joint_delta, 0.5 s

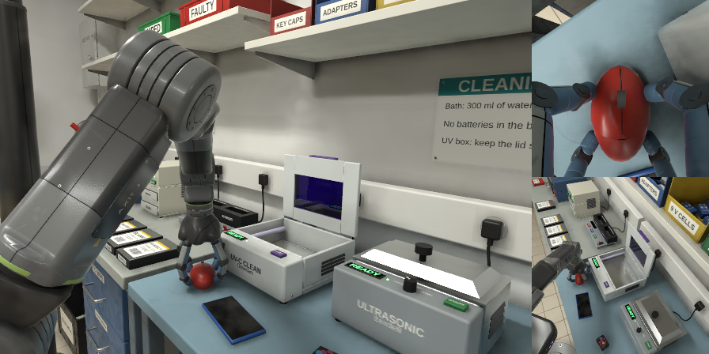R joints -26 33 63 106 145 -57 -47, 125 468 24, 1 8 -100, 87 -49 -3, 68, tips 0 -42 146, 41 1 146, 2 42 146, -42 -1 146. Camera 317 -290 385, -6 98 -17, 100 7 2

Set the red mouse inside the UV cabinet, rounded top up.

R584481638405528346466485t500513497i483495495m496481495r518505495
